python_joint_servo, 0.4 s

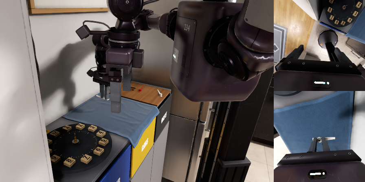R joints 88 78 -105 115 -74 -8 76, 376 -351 100, 0 0 -100, 77 -64 0, 17. L joints 148 46 -116 136 -74 39 160, 329 159 342, 0 0 -100, -28 -96 0, 110. Torso joints 871. Base. Camera 365 605 553, -14 -90 -40, -99 14 5
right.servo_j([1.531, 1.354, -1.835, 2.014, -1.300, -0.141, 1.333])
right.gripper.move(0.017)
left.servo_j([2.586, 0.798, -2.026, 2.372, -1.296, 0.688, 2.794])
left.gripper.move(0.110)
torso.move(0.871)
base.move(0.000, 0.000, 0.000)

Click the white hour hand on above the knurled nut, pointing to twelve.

right.servo_j([1.563, 1.010, -1.840, 1.964, -1.317, -0.110, 1.597])
right.gripper.move(0.008)
left.servo_j([2.587, 0.798, -2.025, 2.372, -1.296, 0.690, 2.794])
